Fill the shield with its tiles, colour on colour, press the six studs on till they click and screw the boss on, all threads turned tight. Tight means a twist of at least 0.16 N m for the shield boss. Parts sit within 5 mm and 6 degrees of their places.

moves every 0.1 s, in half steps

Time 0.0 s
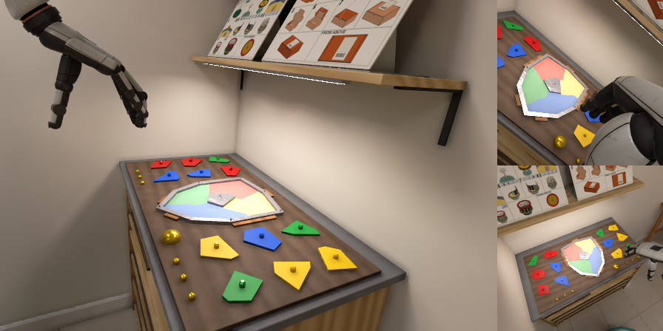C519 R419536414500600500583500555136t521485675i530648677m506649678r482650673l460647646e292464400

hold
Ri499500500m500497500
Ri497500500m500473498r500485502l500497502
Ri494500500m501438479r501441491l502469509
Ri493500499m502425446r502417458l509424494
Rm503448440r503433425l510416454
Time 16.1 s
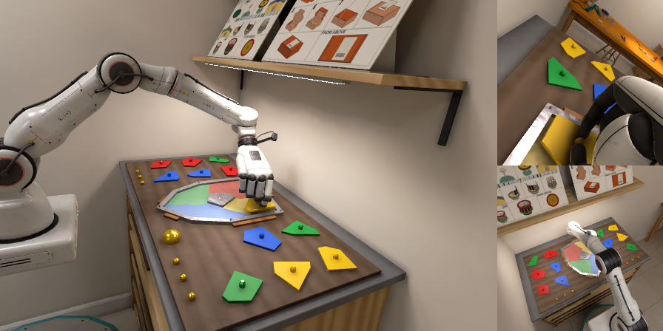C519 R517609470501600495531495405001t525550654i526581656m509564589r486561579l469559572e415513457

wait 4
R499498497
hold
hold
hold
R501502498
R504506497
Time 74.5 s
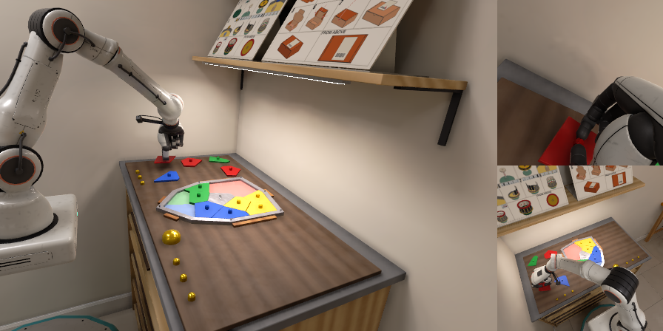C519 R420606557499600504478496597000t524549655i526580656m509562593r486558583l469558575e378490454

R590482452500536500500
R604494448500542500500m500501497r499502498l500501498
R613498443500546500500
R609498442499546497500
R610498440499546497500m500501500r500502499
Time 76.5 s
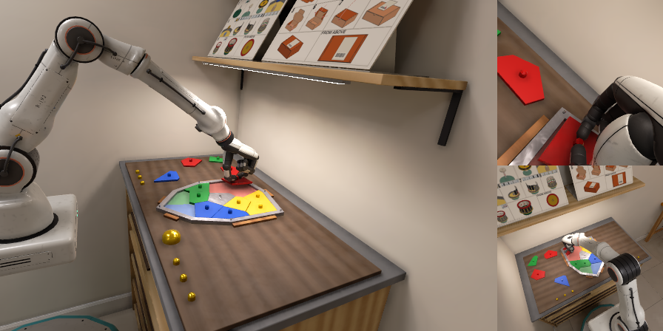C519 R499609518503600503578496562001t524549655i526579656m509564589r486561579l469559572e396495447

R497502496500502500500
R496508498500504500500
R498512499498504499500
R498512499
R499510502
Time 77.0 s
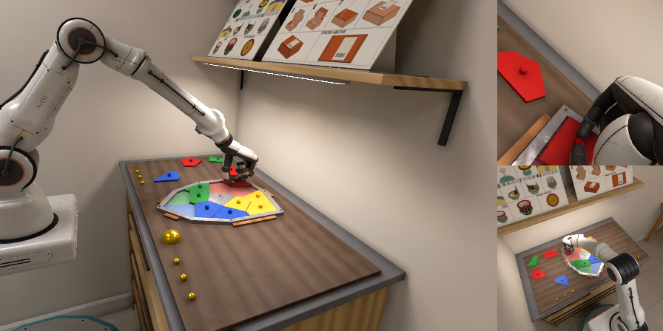C519 R499611518504600502580496560001t524549655i526579656m509564589r486561579l469559572e396496448

R500508504
R500506504
R499506502
hold
hold
R498500499t500502499i500498499
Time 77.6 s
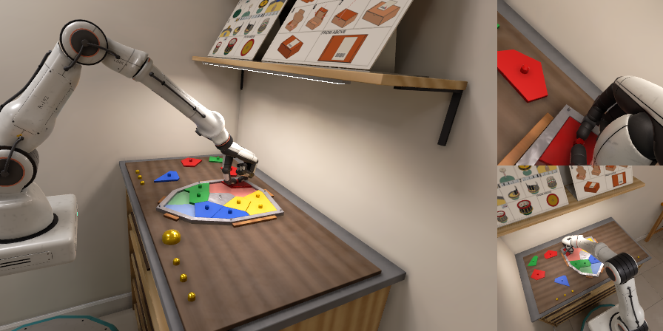C519 R499613519504600502580496560001t524549654i526579656m509564589r486561579l469559572e397497449

R498496499t500500501i500500501
Rt500499500i500501500
R498494499t500498500i500502500
R498484499i500502499
R497474501t500497500i499503500
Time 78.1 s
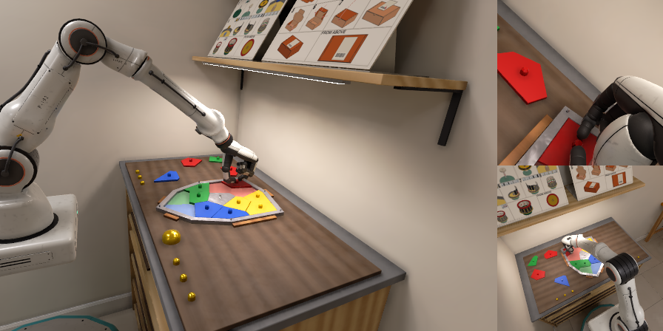C519 R499611519504600502580496560005t524547655i526582656m509564589r486561579l469559572e397496449

R494466511t500493500i499509500m500499506r500498505l501498504
R488466528501500503500t500495500i499509500m500499508l500498504
R483478550m499500508r500498509l501497508
R476494569m499500508r500498507l500499505
R467500589500498500500t501501500m500499507r500500505l500500504
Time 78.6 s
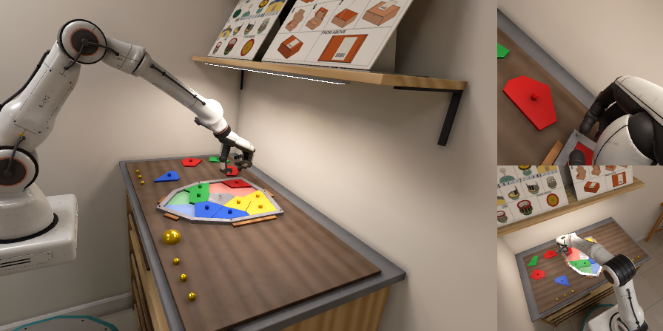C519 R496606529502600502580497560015t524541655i525592656m509563599r486558589l469556580e395496452

R461496601m500499505r500500503l501500502
R460496608r500500503l501500502
R461498606m500500502l501500502
R461500606501498498500r500499502l500500502
R460498608
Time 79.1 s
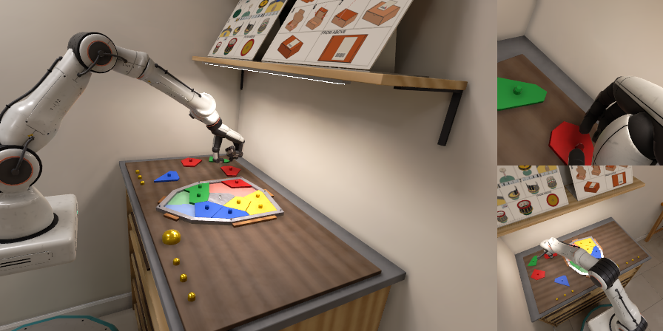C519 R485606561503600501579497561013t525542655i525592656m509562605r486557594l469556584e395502465

R461496606
R462498604
R466504593503498499500
R471512577
R480516555
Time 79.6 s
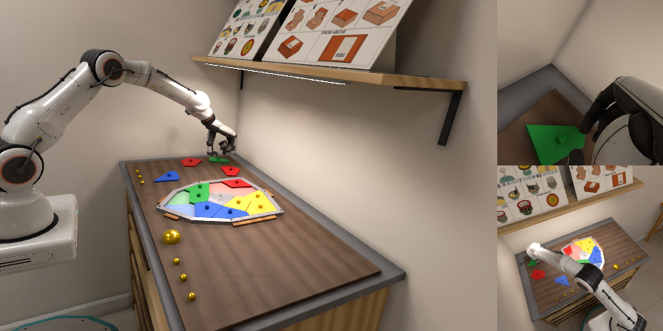C519 R476608587503600501578497562013t525542655i525592656m509562605r486557594l469556584e394512479

R486516536
R494508515
hold
R500498496
hold
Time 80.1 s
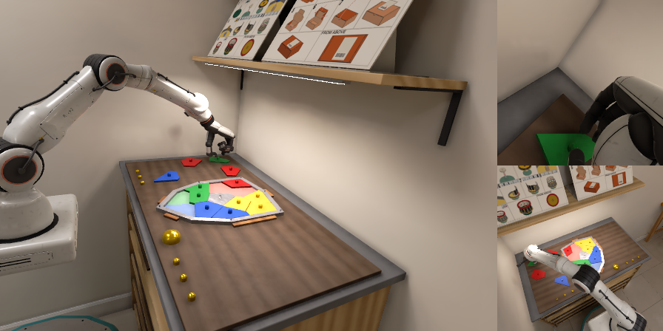C519 R475610590503600502578496562013t525542655i525592656m509562605r486557594l469556584e395516482

hold
hold
R499508497t500504500i501495500
R498518495
R498522495t499504500i500495500
R499516497t500503500i500495500
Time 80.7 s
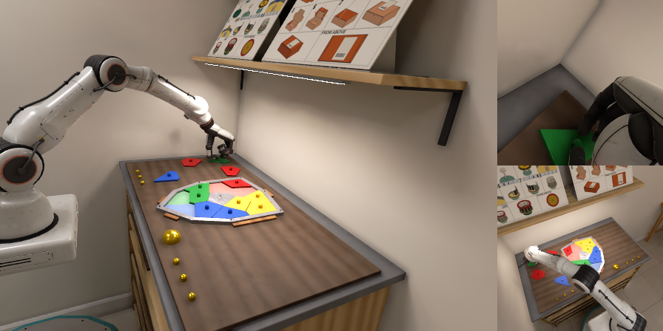C519 R475614590503600502578496562007t525546655i525587657m509562605r486557594l469556584e395516483

R499508497t500502500i500495500
Rt500502500i500495500
Rt500497500i501495500
Ri501495500
Ri501495500
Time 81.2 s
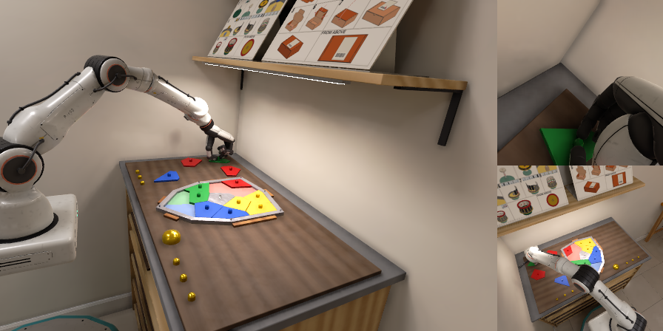C519 R475614590504600502578496562003t524546654i526580656m509562605r486557594l469556584e395517483

Rt500501500i499500500
Rt500504499i500499499m500500498r500500498l501500499
Rt500506499i500498499m500499495r500500496l501501496
R499498497r500500496
R499488497t501505499i501496499m500500495r500500496l501501496
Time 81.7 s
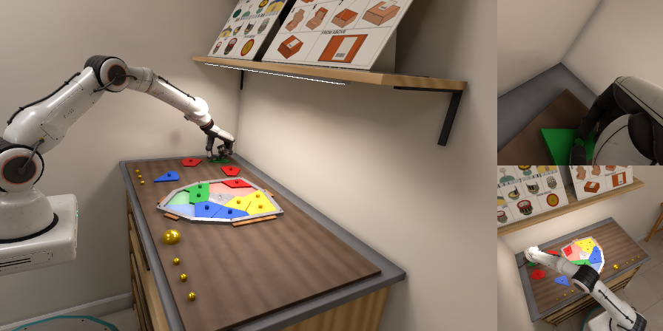C519 R475614590503600502578496562001t524548654i526579656m509561601r486557590l470557580e395516483

R498476495500498500500m500500495r500500496l501501497
R496460482500492500500t501505499i501495498m500500496r500500496l500501497
R492454464500484500500m500500496r500501496l500501497
R488460444500476500500m500500496r500501496l500501497
R487466430500470500500m500500496r499501496l500501497
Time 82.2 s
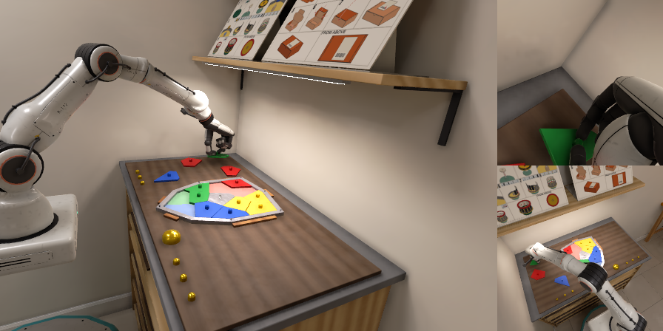C519 R473605581504600502569496573000t525548655i526579657m509561593r486558583l470559575e393509476

R487478426501468503500m500501496r499501497l500501497
R487490426501470503500
R488498428499470502500m500502498r500502498
R487500430499470502500
R486498427498468504500
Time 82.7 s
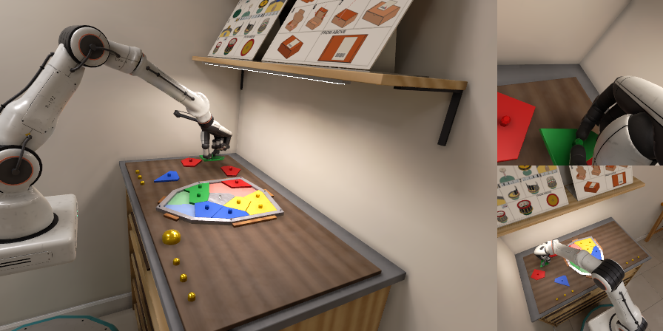C519 R469604562503600503545496589001t525548655i526579657m509564589r486560580l469560573e391499462

R485498425498466504500r499502499
R484498422501466503500
R483500415501464503500
R482498405498458504500
R478498394498452504500
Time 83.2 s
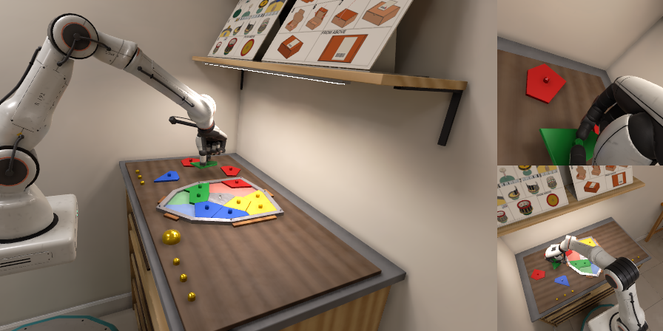C519 R464603540502600504511496599001t525548655i526579657m509564589r485561580l469560573e390494451

R477500384498448504500
R474500372498442504500
R474500372497442505500
R475500370495442504500
R473500369495442504500
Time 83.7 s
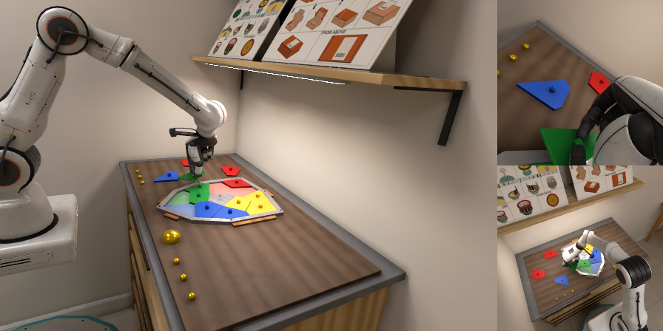C519 R457603507501600505459496591001t525548655i526579657m509564589r485561580l469560573e391492441

R472502371495442504500
R476510386495448506500
R481518407495456506500
R485526429493468505500
R491526452494480503500
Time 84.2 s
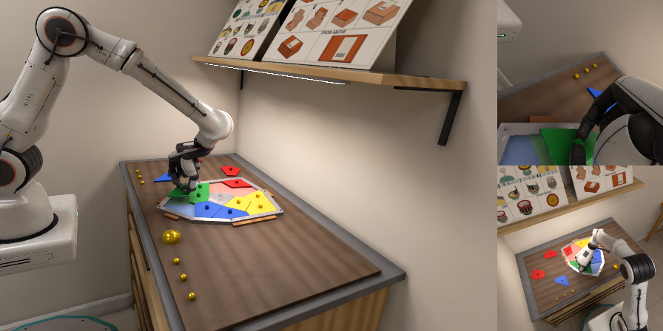C519 R452607481498600504427496569001t525548655i526579657m509564589r485561580l469560573e395492436

R492516476495488504500
R497506492496496503500
hold
R498498499
hold
hold
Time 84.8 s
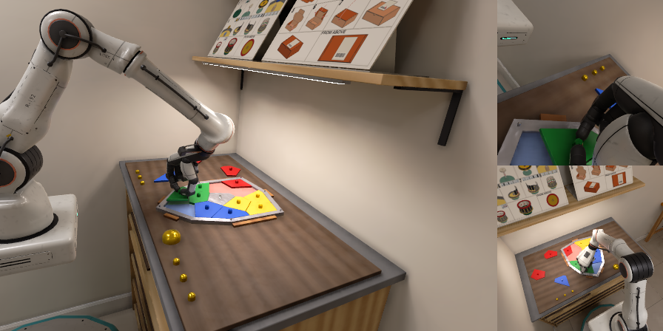C519 R451609479497600502425496566001t525548655i526579657m509564589r485561580l469560573e396493436

R500504500
R500508500
R500510500
R499512502
R496510507
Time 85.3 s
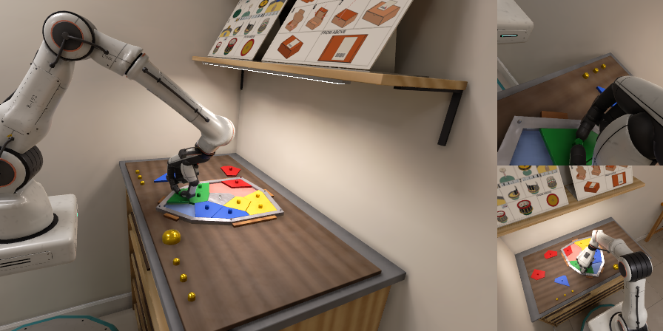C519 R452611480497600502425496566001t525548655i526579657m509564589r485561580l469560573e398494437

R496508512
R498506508
R499506502
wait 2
R498500499t500502499i500498499
R498496499t500500501i500499500
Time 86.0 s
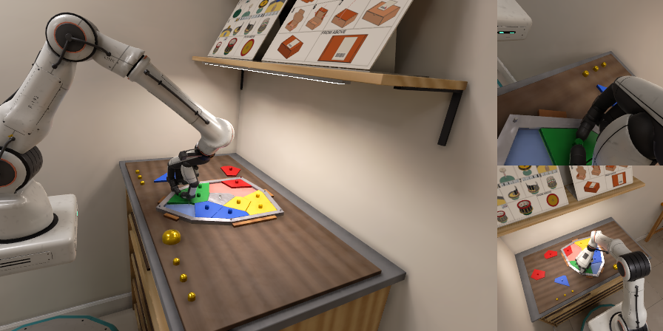C519 R451613482497600502425496566002t525548655i526579656m509564589r485561580l469560573e399495438

Rt500499500i500501500
R498494499t500498500i500502500
R499484497t500498499i500502499
R499474502t500497500i500503500
R497470514500506500500t500493500i499510500m500499506r500497504l501497503
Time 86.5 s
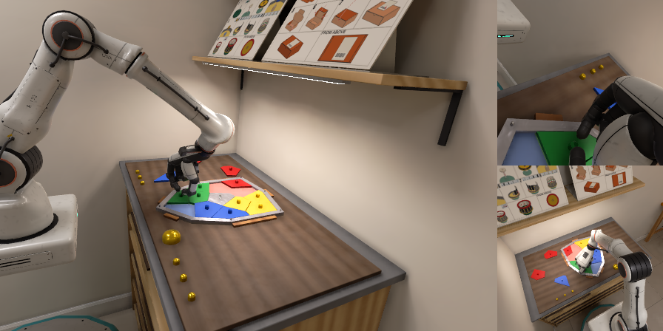C519 R451609482497600502426496567007t524544655i526583657m509564590r485561580l469559573e397494437

R495470531500512500500t500495500m500498510r501496505l500498504
R494480555500518500500t500499500i499507500m500498511r500500507l501498508
R494492578500526500500m500500508r500499505l500499505
R490498598503534499500i499501500m499500506l500500504
R489498613503540499500r500500503l500500502
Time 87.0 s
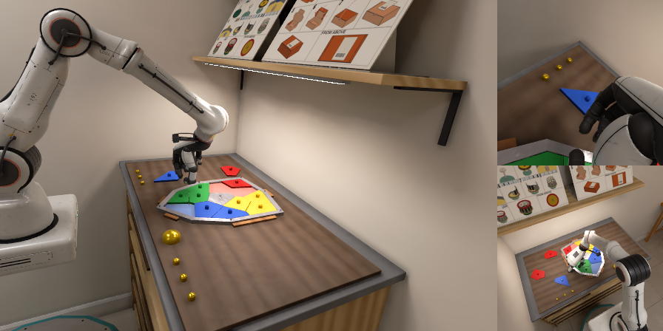C519 R450606503497600502444496583013t524542655i525592657m509561604r486557588l469557581e393493441

R487498621504544497500m500500502r500501504l501500502
R489498622504544497500r500500503l501500502
R489496618504542497500r500500503
R489496622504544497500r500499502l501499502
R487498621505544496500
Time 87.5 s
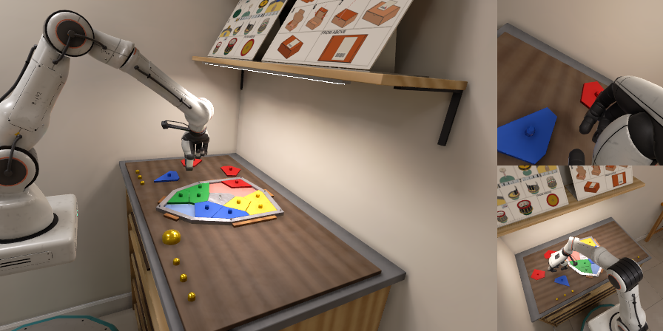C519 R447606536497600501481498598013t524542655i524592657m509561605r486557593l470556584e389492448

R487496621505544496500
R489496622505544496500
R488498620506542497500
R490502607506538497500
R490508589505532496500
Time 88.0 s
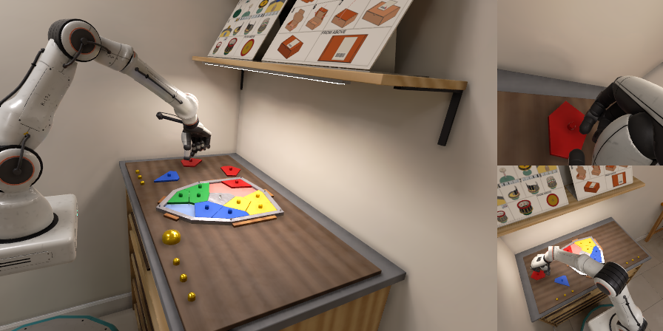C519 R445607567499600502519498598013t524542655i524592657m509561605r486557594l470555585e386496460

R491514565505522496500
R493514544504514497500
R498510521504508497500
R500502504
hold
